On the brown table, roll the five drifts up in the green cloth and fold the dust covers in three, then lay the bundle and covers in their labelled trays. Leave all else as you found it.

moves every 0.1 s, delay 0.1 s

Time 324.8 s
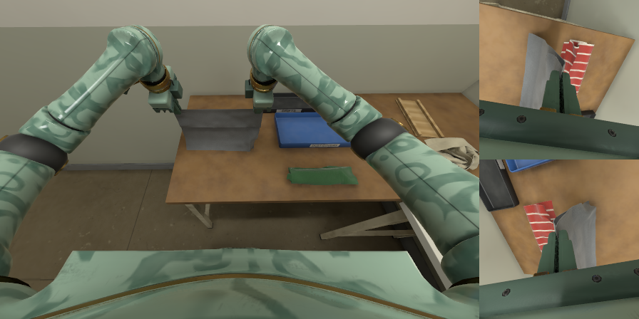C558 R518587355499595531500531405002e575565305 L453588355500595531500469595002e402565294 E500558

R500470468 L501470467497500500500e484474499
R501474471497501499500 L500473470497500500500
R501479475 L500478475497500500500
R500484482498500500500 L500485483
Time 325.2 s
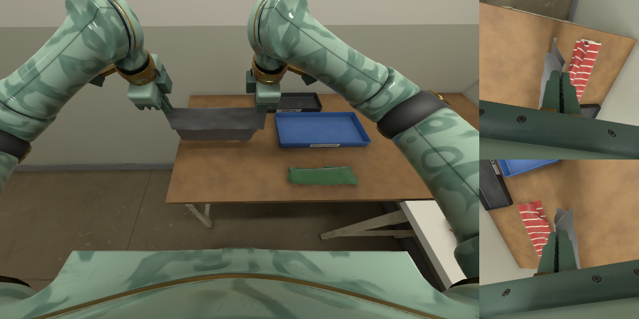C558 R518576342500596528500528404002e582552308 L453576341500596528500472596002e395553294 E500558

R500490489498500500500 L500491489498500500500
R500495495 L500495494
hold
hold
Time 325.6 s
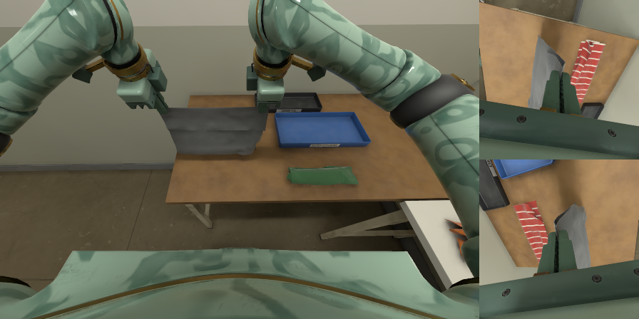C558 R518572338500597526500526403002e583545308 L453572337500597526500474597002e393547293 E500558

hold
hold
hold
R500499500
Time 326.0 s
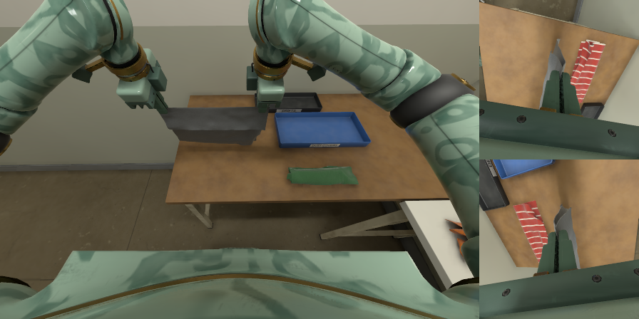C558 R518572338500597526500526403002e583545309 L453572337500597526500474597002e393547293 E500558

hold
hold
hold
hold
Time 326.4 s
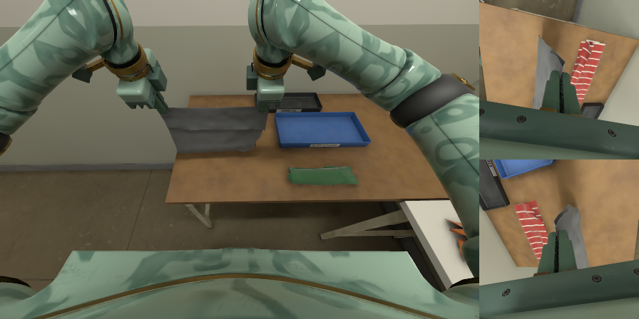C558 R518572338500597526500526403002e583545309 L453572337500597526500474597002e393547293 E500558

hold
hold
hold
hold
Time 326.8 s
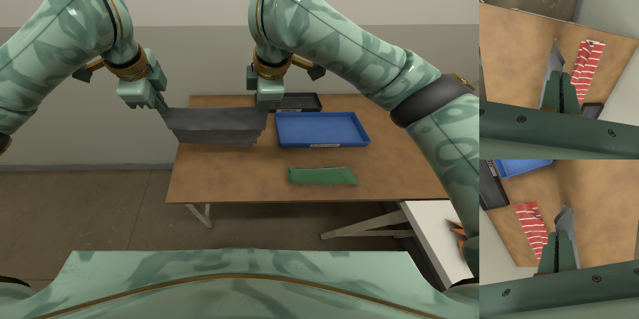C558 R518572338500597526500526403002e583545309 L453572337500597526500474597002e393547293 E500558

hold
hold
hold
hold
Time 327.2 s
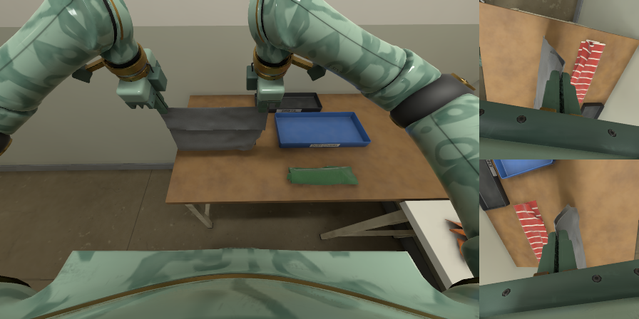C558 R518572338500597526500526403002e583545309 L453572337500597526500474597002e393547293 E500558

hold
hold
hold
hold
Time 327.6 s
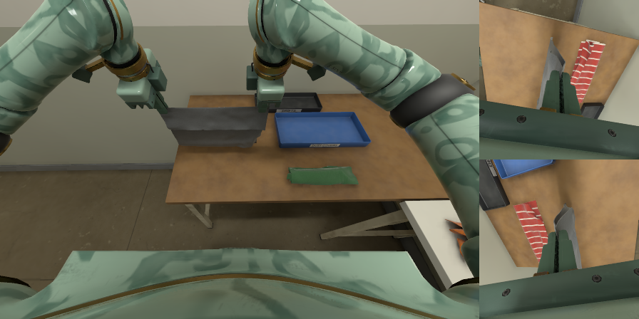C558 R518572338500597526500526403002e583545309 L453572337500597526500474597002e393547293 E500558

hold
hold
hold
hold
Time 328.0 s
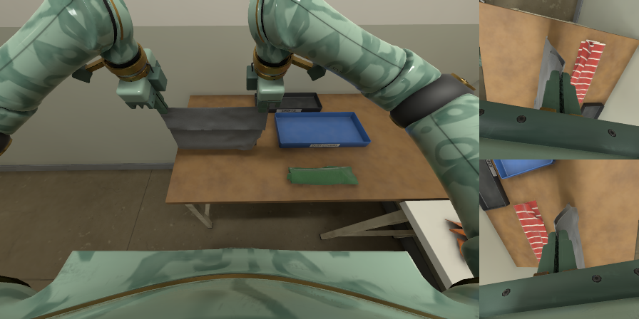C558 R518572338500597526500526403002e583545309 L453572337500597526500474597002e393547293 E500558

hold
hold
hold
hold
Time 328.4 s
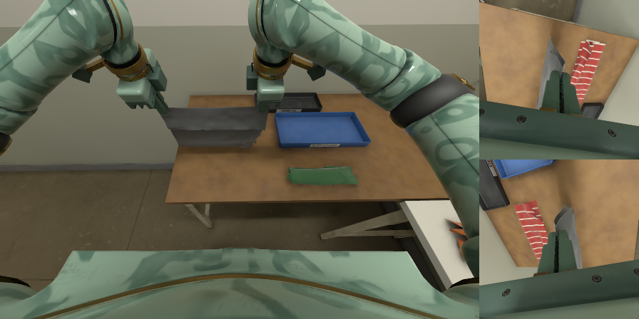C558 R518572338500597526500526403002e583545309 L453572337500597526500474597002e393547293 E500558

hold
hold
hold
hold
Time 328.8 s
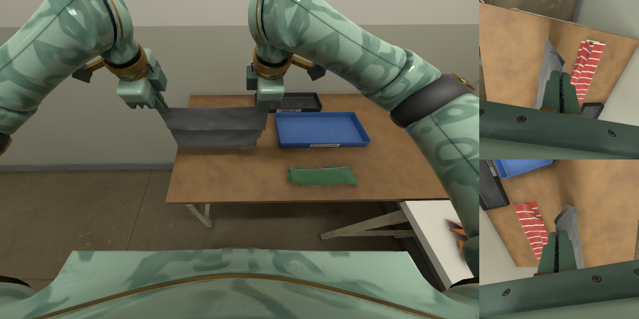C558 R518572338500597526500526403002e583545309 L453572337500597526500474597002e393547293 E500558

hold
hold
hold
hold
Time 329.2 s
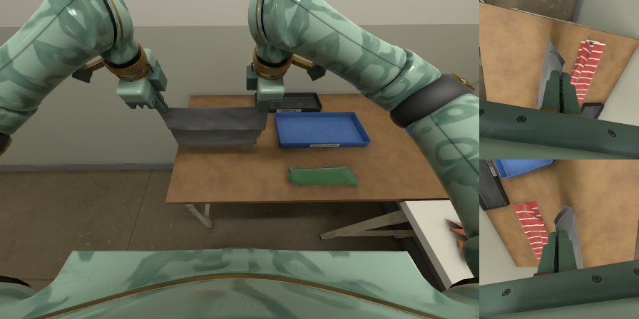C558 R518572338500597526500526403002e583545309 L453572337500597526500474597002e393547293 E500558

hold
R500500495499500500500 L500500495499500500500
R500501489497500500500 L500501489497500500500
R500503480494500500500 L500503481495500500500
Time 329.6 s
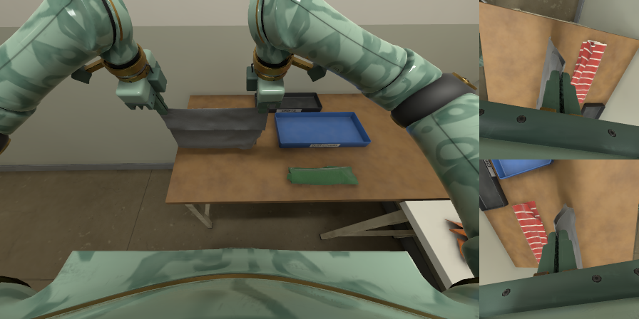C558 R518572336500597525500525403002e584545308 L453573336500597524500476597002e393547293 E500558

R500505471492500500500e505496499 L501505472492500500500
R501506464490500500500e505496499 L501506464489500500500
R501506460488500500500e505495499 L500506460488500500500
R500506458487500500500e504496499 L500507458488500500500
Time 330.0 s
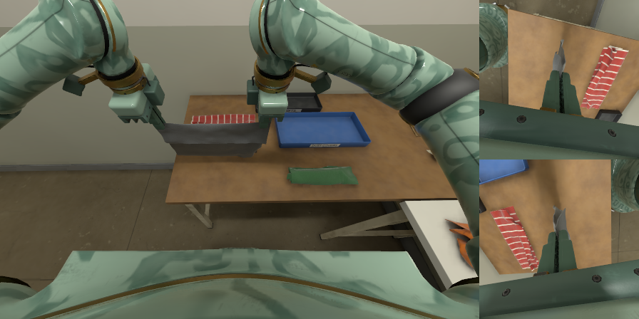C558 R518575323500599513500513401002e586543308 L453575323500599512500488599002e390544291 E500558

R500507458487500500500e503498499 L500507458488500500500
R500508460488500500500e503501499 L501507460488500500500
R500508462489500500500e502504499 L501507462488500500500
R500508468492500500500e501506499 L501507468491500500500
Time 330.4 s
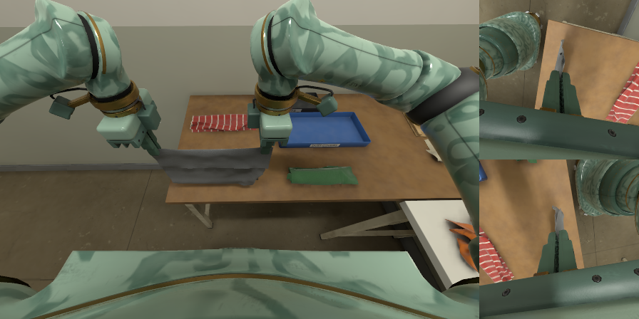C558 R518578305500600495500495400002e587542308 L453579305500600495500505600002e386542288 E500558

R500508474495500500500e500507499 L500508474495500500500
R500508478496500500500 L500509478496500500500
R500509479496500500500 L500509479496500500500
R500510479496500500500 L500510479496500500500
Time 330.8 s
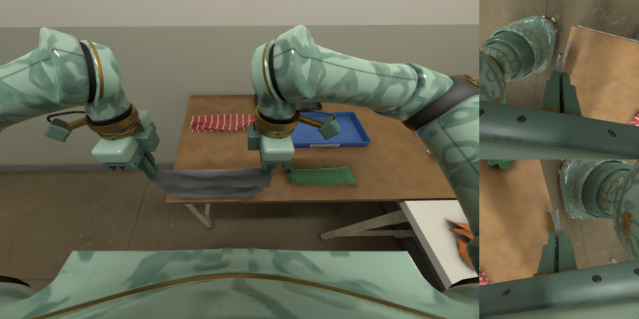C558 R518582294500599487500487401002e588545307 L453583294500599487500513599002e384544286 E500558

R500512481497500500500 L500512480497500500500
R500515485498500500500 L500515485498500500500e499515495
R500518490 L501518490
R500521495499500500500e500522495 L501521495499500500500
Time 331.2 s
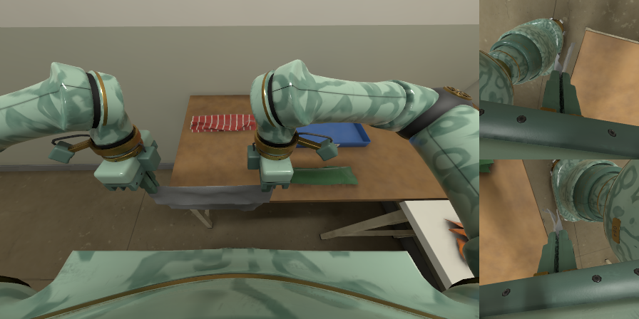C558 R518588287500599483500483401002e587550307 L453589287500599483500517599002e383548284 E500558

R501522498e501524493 L500521498
R501522499 L500521500
R500521500 L500522500
R500521501 L500522501
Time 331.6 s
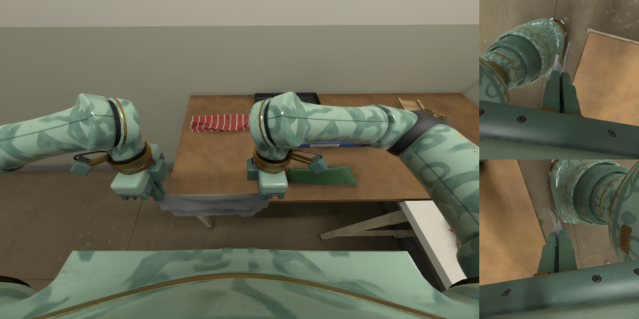C558 R518598286500598482500482402002e588559304 L454599286500598482500518598002e383555281 E500558

R500521503 L500520503
R500518511501499500500 L500517511501500500500
R500513517502500500500e501513494 L499513517502500500500
R501506512502500500500 L499506513502500500500
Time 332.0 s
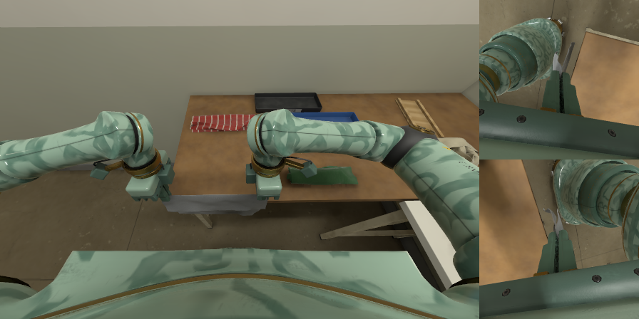C558 R518607290500599483501483401002e588567301 L454607290500599483500517599002e384561279 E500558

R501501504 L500501504
R500499500
hold
hold
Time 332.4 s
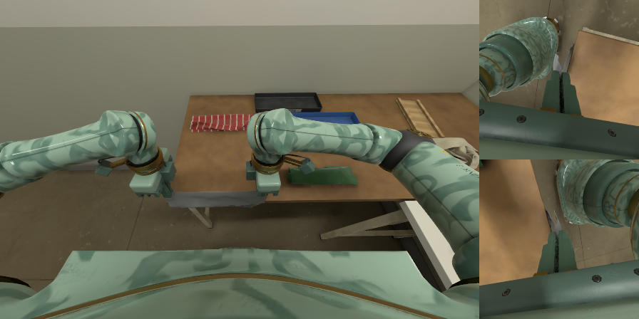C558 R518608292500599485501485401002e588568300 L453608292500599485500515599002e384563279 E500558

R500501512501500500500 L500502512501500500500
R500503524502500500500 L500503524503500500500
R500504528503500500500 L500503529503500500500
R500504528504500500500e497505498 L500503529503500500500e507507504
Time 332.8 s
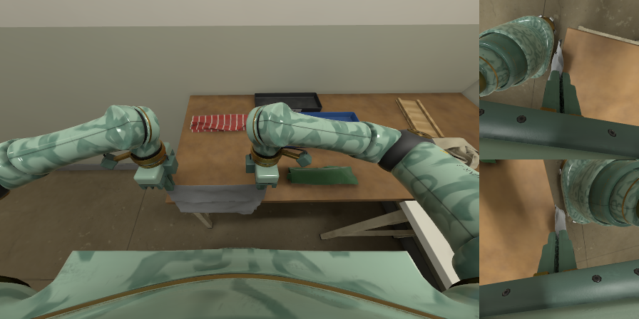C558 R518609299500599486501486401002e588568300 L453609299500599487500513599002e385563280 E500558

R500503528504500500500e496506498 L500504528504500500500
R500504527504500500500 L500504527504500500500
R500504528504500500500 L500504528504500500500
R500503528503500500500 L500503528504500500500
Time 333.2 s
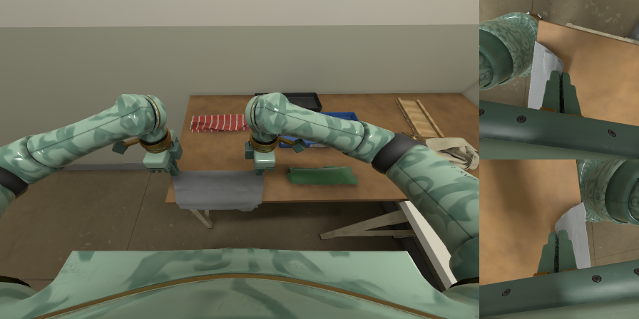C558 R518611312500600492501492400002e587570299 L453611312500600492500508600002e389566282 E500558

R500503528503500500500 L500503527504500500500
R500504527504500500500e492507499 L499503528504500500500
R500503527504500500500e491508498 L499503528504500500500
R500503528504500500500 L500503528504500500500
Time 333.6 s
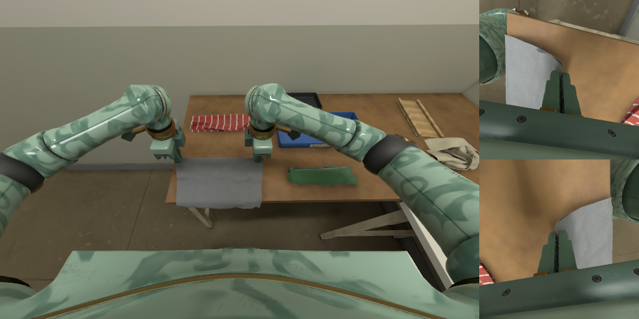C558 R518612324500600496500496400002e584572300 L453613324500600497500503600002e393568285 E500558

R500502528505500500500 L500503528505500500500
R500502528506500500500 L500502529506500500500
R499501529508500500500 L500501529507500500500e511509504
R499500529509500500500 L500500529509500500500
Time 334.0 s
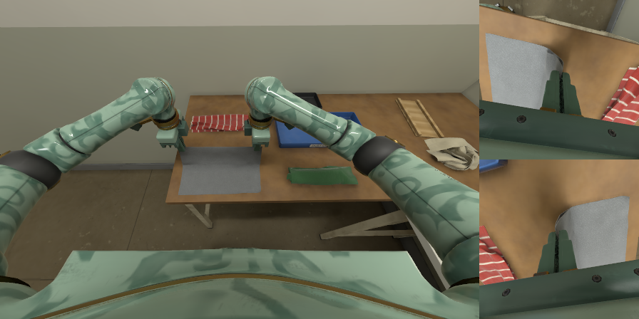C558 R518613337500600503500503400002e579574300 L453614337500600504500496600002e398570288 E500558

R500500529509500501500 L500499529509500501500
R500499529509500500500 L500499529509500500500
R500499530509500500500 L500499530509500500500
R499499530509500500500e490503500 L500499530509500500500
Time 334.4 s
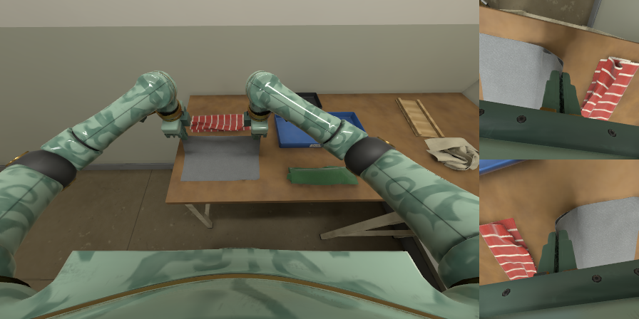C558 R518614350500599516500516401002e575575300 L453614350500599516500484599002e402573290 E500558

R499499529509500500500 L500499530509500500500
R500499529509500500500 L500499529509500500500
R500498527509500501500 L500498526509500500500
R500498522507500501500 L500499522508500500500
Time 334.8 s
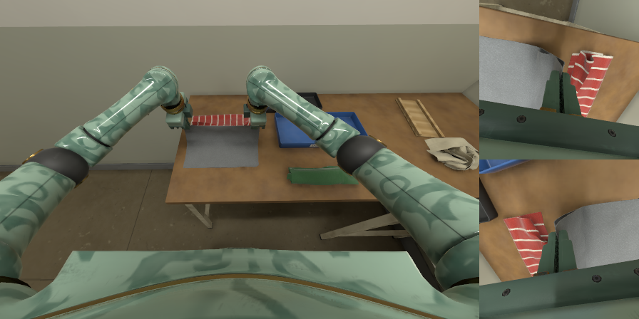C558 R518613364500596527500527404002e571574301 L453614363500596527500473596002e407574292 E500558

R500499515505500500500 L500499516506500500500
R499499509504500500500 L500498510
R499499504
R500499501 L500499501501500500500
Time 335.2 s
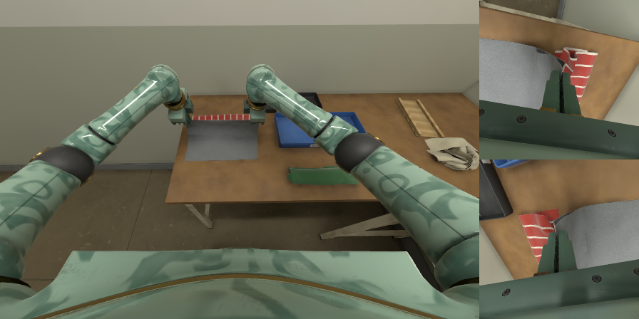C558 R518613370500594534500534406002e569573302 L453614370500594533500467594002e410574293 E500558

hold
L500499499
hold
hold
R500500501 L500500501
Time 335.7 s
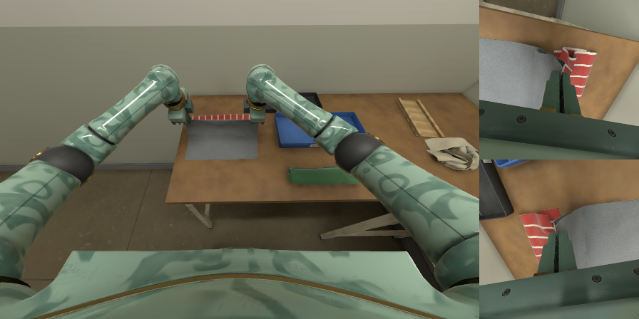C558 R518613370500594534500534406002e569573302 L453614370500594534500466594002e410574293 E500558

R500500503 L500500503501500500500
R500500505501500500500 L501500506
R500500508 L500500508501500500500
R501500511502500500500 L500500510502500500500
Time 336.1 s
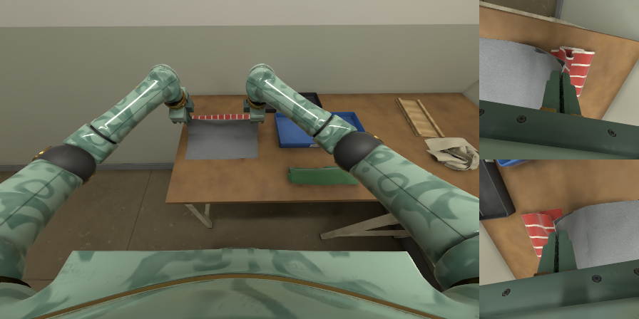C558 R518614372500594535500535406002e568573302 L453614372500594535500465594002e411574294 E500558

R501500513 L500501512502500500500
R500501512503500499500 L500502511503500501500
R500502509503500500500 L500502509504500500500
R500501499503500500500 L500501500503500500500
